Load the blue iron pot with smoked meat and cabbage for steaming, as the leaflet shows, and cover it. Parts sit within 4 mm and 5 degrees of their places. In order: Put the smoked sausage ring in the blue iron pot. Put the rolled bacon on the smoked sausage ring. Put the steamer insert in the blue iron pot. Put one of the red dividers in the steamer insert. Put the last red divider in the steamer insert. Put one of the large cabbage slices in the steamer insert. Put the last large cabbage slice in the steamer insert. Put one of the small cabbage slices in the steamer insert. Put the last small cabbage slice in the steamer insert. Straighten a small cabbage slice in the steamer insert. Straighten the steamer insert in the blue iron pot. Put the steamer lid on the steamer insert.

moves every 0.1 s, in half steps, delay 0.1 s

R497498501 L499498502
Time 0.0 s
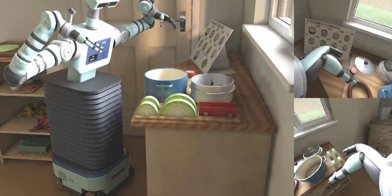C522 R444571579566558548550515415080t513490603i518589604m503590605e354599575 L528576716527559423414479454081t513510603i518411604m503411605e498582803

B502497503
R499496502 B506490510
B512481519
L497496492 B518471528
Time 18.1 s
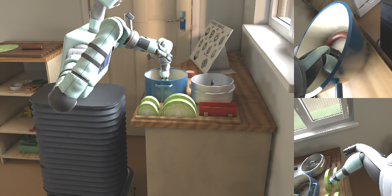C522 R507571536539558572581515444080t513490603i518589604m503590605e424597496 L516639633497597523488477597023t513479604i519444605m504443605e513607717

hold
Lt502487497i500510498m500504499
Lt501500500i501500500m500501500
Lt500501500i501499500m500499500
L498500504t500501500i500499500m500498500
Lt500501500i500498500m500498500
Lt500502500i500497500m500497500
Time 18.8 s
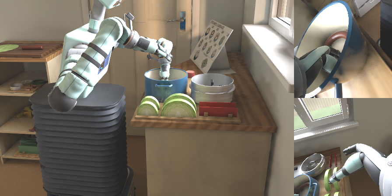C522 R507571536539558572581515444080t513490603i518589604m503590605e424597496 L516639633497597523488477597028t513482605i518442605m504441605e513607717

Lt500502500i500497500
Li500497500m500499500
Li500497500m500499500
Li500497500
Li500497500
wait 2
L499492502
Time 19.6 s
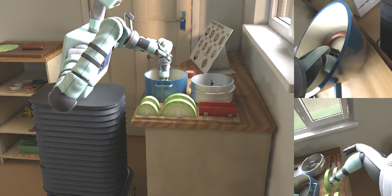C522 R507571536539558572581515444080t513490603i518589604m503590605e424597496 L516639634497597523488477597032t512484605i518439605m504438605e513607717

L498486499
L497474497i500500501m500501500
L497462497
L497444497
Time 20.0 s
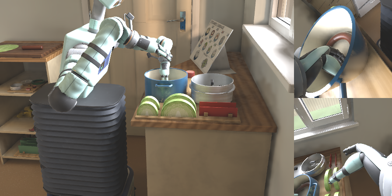C522 R507571536539558572581515444080t513490603i518589604m503590605e424597496 L516635633497597523488477597033t512484605i518438605m504439605e514605717

L499428497t500499500m500499500
L498414499
L497410501e513440491
L499426502
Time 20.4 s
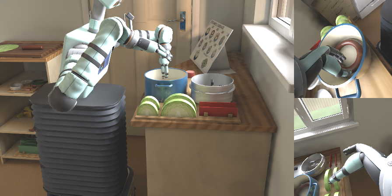C522 R507571536539558572581515444080t513490603i518589604m503590605e424597496 L516619632497597523488477597033t512483605i518438606m504438605e518593715

L499448502
L498472504
L498488504
hold
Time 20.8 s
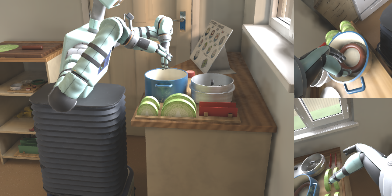C522 R507571536539558572581515444080t513490603i518589604m503590605e424597496 L516610632497597523488477597033t512483605i518438606m504438605e519585714

hold
L507496514498498499500t500502500i500498500m500498500
L520494529498496499500t500508500i500492500m500492500
L534492551494494499500t500513500i500487500m500487500
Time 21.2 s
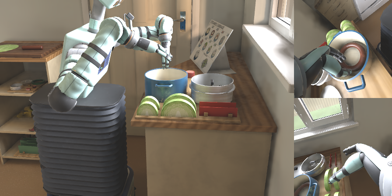C522 R507571536539558572581515444080t513490603i518589604m503590605e424597496 L517610634497597522487477597035t512484605i518437606m504437605e518585715

L547488570492492498500t500513500i500488499m500488500
L554486580492492498500e461514566
L557486583492490498500e459514561
L557492583492490498500e459514556
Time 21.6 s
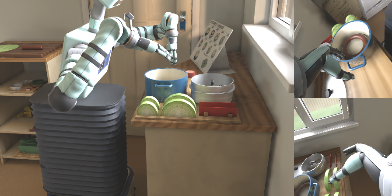C522 R507571536539558572581515444080t513490603i518589604m503590605e424597496 L528608649496599516481484597061t512497605i518424605m504424605e511587728

L557500581493490497500
L556516579493490497500
L554530575493490497500
L550542573493490497500
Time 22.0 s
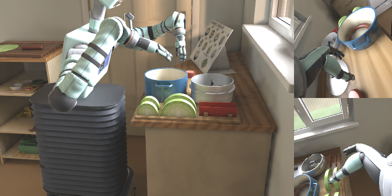C522 R507571536539558572581515444080t513490603i518589604m503590605e425597496 L541610666497600509474491596063t512498605i518423605m504423605e502590740

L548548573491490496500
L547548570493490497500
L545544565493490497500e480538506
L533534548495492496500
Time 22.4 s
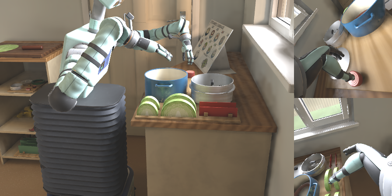C522 R507571536539558572581515444080t513490603i518589604m503590605e425597496 L552620681498600502467498594063t512498605i518423605m504423605e494597746

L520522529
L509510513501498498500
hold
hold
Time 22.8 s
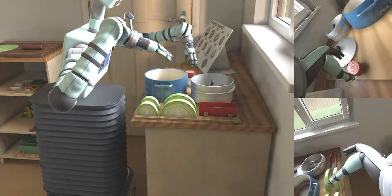C522 R507571536539558572581515444080t513490603i518589604m503590605e424597496 L557625687500600500464500593063t512498605i518423605m504423605e492601747

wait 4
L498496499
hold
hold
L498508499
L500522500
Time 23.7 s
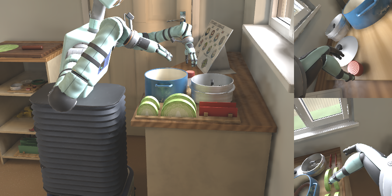C522 R507571536539558572581515444080t513490603i518589604m503590605e424597496 L557625686500600501464500593063t512498605i518423605m504423605e492601747

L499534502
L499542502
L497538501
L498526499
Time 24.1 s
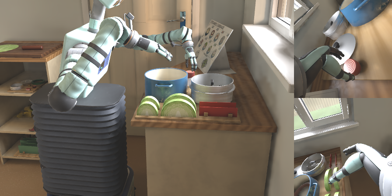C522 R507571536539558572581515444080t513490603i518589604m503590605e424597496 L557632686500600500464500593063t512498605i518423605m504423605e491605746

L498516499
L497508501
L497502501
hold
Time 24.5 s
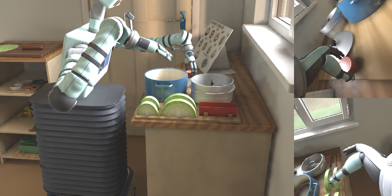C522 R507571536539558572581515444080t513490603i518589604m503590605e424597496 L557637686500600500464500593063t512498605i518423605m504423605e490608746

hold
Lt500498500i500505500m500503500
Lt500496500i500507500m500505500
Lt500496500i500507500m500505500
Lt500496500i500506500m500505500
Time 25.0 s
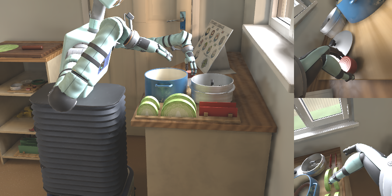C522 R507571536539558572581515444080t513490603i518589604m503590605e424597496 L557637686500600500464500593058t512497605i518428605m504426605e490608746

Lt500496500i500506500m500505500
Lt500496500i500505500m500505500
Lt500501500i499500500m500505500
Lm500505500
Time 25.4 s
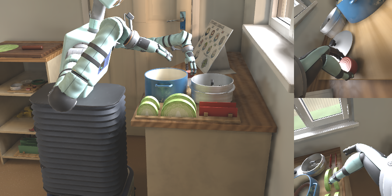C522 R507571536539558572581515444080t513490603i518589604m503590605e424597496 L557637686500600500464500593049t512494605i518433605m504432605e490608746

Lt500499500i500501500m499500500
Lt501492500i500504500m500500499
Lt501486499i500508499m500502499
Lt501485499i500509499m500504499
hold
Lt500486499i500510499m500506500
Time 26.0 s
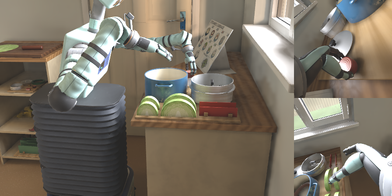C522 R507571536539558572581515444080t513490603i518589604m503590605e424597496 L557637686500600500464500593045t513492605i518434605m503434605e490608746

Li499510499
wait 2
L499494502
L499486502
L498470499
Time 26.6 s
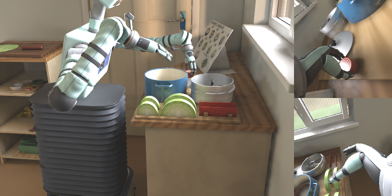C522 R507571536539558572581515444080t513490603i518589604m503590605e424597496 L557636686500600500464500593045t512492605i518434605m503435606e490607746

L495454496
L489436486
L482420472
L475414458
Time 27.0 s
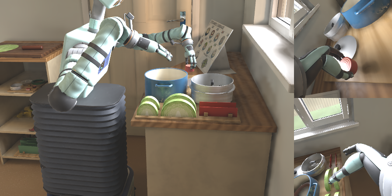C522 R507571536539558572581515444080t513490603i518589604m503590605e424597496 L556626684500600501464500593045t512492605i517434605m503435606e491603746

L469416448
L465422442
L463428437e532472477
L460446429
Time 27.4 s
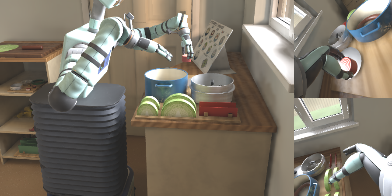C522 R507571536539558572581515443080t513490603i518589604m503590605e424597496 L549608672500600501463499593045t512492605i517434605m503435606e496593745

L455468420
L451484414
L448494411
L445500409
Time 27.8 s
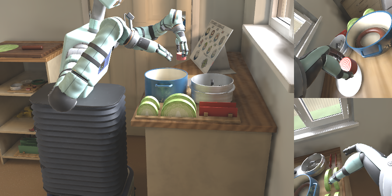C522 R507571536539558572581515443080t513490603i518589604m503590605e424597496 L539603654500600501464499593045t512492605i517434605m503435606e504589738

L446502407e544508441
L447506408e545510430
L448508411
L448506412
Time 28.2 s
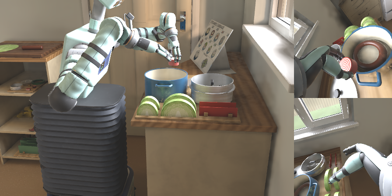C522 R507571536539558572581515443080t513490603i518589604m503590605e425597496 L527605631500600501463499593045t512492605i517434605m503435606e516588721

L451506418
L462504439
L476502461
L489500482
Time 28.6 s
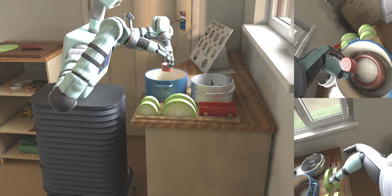C522 R507571536539558572581515443080t513490603i518589604m503590605e425597496 L519606618500600501464499593045t512492605i517434605m503435606e520586710

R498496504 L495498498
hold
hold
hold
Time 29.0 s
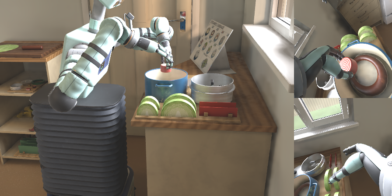C522 R507571536539558572581515444080t513490603i518589604m503590605e425597496 L518606617500600501464499593045t512492605i517434605m503435606e521586707

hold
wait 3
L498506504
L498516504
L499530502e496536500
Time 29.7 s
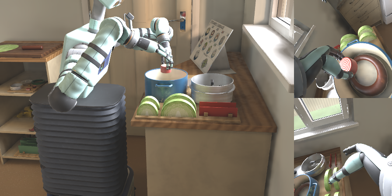C522 R507571536539558572581515444080t513490603i518589604m503590605e425597496 L518608617500600501464499593045t512492605i517434605m503435606e521587707

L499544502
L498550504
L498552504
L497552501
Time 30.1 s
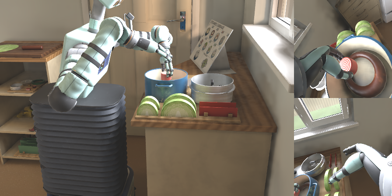C522 R507571536539558572581515444080t513490603i518589604m503590605e424597496 L518618617500600501464499593045t512492605i517434605m503435606e519595708

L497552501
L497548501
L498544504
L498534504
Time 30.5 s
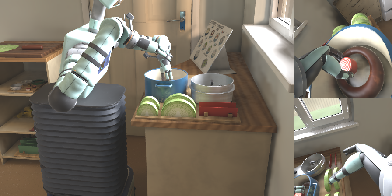C522 R507571536539558572581515444080t513490603i518589604m503590605e424597496 L518630617500600501464499593045t512492605i517434605m503435606e517604709

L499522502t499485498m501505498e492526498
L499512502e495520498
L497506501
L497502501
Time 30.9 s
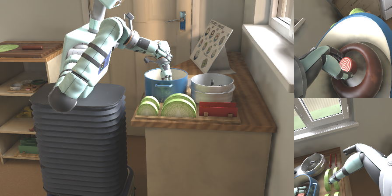C522 R507571536539558572581515444080t513490603i518589604m503590605e425597496 L518635617500600501464499593045t511492604i517434605m504434605e515610710

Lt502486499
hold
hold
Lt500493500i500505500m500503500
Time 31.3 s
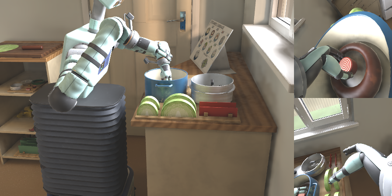C522 R507571536539558572581515444080t513490603i518589604m503590605e425597496 L518635617500600501464499593045t512492604i517435605m504435605e515610710

Lt499500500i500501500m500500501
Lt499501500i500499500m500499500
Lt500501500i500498500m500498500
Lt500501500i500498500m500498499
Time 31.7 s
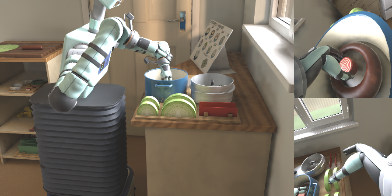C522 R507571536539558572581515444080t513490603i518589604m503590605e425597496 L518635617500600501464499593049t511494604i518433605m504433606e515610710

Lt500502500i500497500m500497500
Lt501506500i500492500m500492500
Lt501504500
Lt501501500
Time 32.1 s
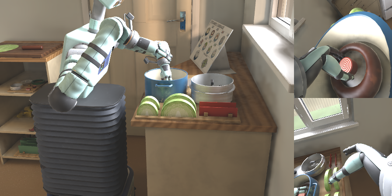C522 R507571536539558572581515444080t513490603i518589604m503590605e425597496 L518635617500600501464499593058t511498604i518427606m504427605e515610710

Lt501498500
hold
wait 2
L499490502
L499480502
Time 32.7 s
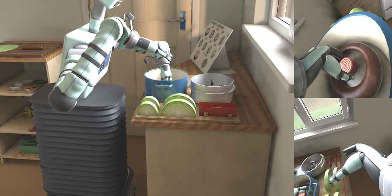C522 R507571536539558572581515444080t513490603i518589604m503590605e425597496 L518635617500600501464499593060t512497604i518424606m504424605e515610710

L497464503
L497448503
L499426502
L499408502
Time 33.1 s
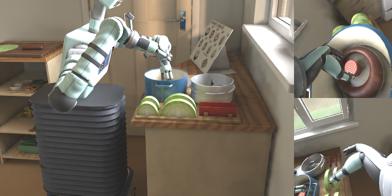C522 R507571536539558572581515444080t513490603i518589604m503590605e425597496 L518624617500600501464500593060t512497604i518424606m504424605e518601709

L497414501
L497434501
L499462502
hold
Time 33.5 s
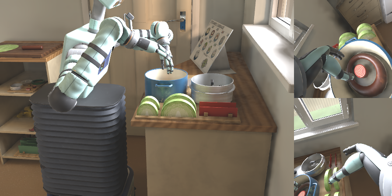C522 R507571536539558572581515444080t513490603i518589604m503590605e425597496 L518610617500600501464499593060t512497604i518424606m504424605e520591708

hold
hold
L507498499501494498500t500494500i500505500m500506500e501508494
L520498496501488498500t500489500i500510500m500511500
L536498492502478496500t500488500i500511500m500512500
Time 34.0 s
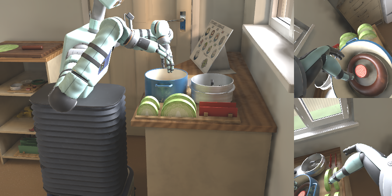C522 R507571536539558572581515444080t513490603i518589604m503590605e424597496 L520610616501600501461499592054t512494605i518427606m504428605e521590707

L550500487504470495500t500489500i500511500m500512500
L558500485505466494500t500491500i500505500m500505500
L560498484503464493500t500497500i500506500m500505500
L561498486503464493500t500497500
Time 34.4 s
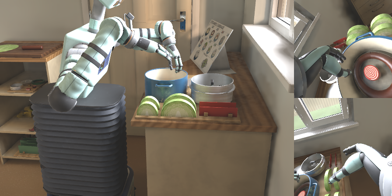C522 R507571536539558572581515443080t513490603i518589604m503590605e424597496 L530611614502600504444498583031t512482605i518438606m504440605e522587703

L561498486503464493500t500498499i500504499
L562498484504464491500t500499500i500501500
L560500484506464492500t500499500
L560500484505464494500e504494449
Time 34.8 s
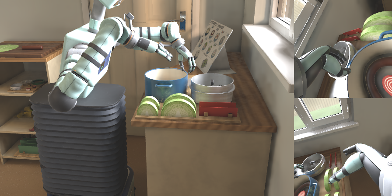C522 R507571536539558572581515443080t513490603i518589604m503590605e424597496 L544611610505600509424498565024t513479604i518443605m504442605e523583695

L562498484505464494500
L562498484505464494500
L562498484505464494500
L559500485506464496500
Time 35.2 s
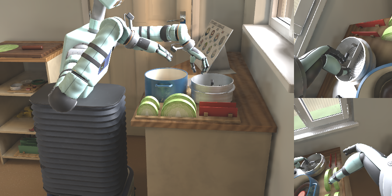C522 R507571536539558572581515443080t513490603i518589604m503590605e425597496 L558611606505599515409498542024t513479604i518442606m504442605e524580683

L554498487506466496500
L542498490504476495500
L527498495502484495500
L512498499
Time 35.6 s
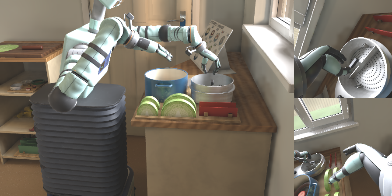C522 R507571536539558572581515443080t513490603i518589604m503590605e425597496 L570612603502598520402498519024t513479604i518442606m504442605e522577670

hold
hold
hold
L499506502
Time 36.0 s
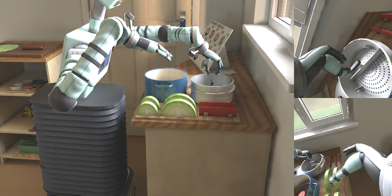C522 R507571536539558572581515444080t513490603i518589604m503590605e425597496 L571612602503598521401500516024t513479604i518442606m504442605e521577668

L499520502
L497532501
L497538503
L497532503
